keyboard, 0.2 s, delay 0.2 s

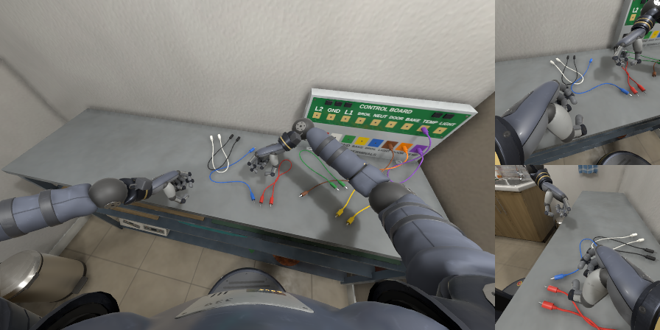R 50 518 358, -18 82 -55, -95 1 31, 13, tips 17 27 106, 17 67 108, 7 43 74, -10 40 66, -22 39 59. L -194 507 280, 57 82 -8, -15 0 -99, 13, tips 17 -27 107, 17 -67 107, 7 -44 74, -10 -40 66, -22 -39 60. Base. Head -2 52. Camera 597, 0 79 62, 100 0 0

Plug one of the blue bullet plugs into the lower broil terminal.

R> a7 f6 s2 q7
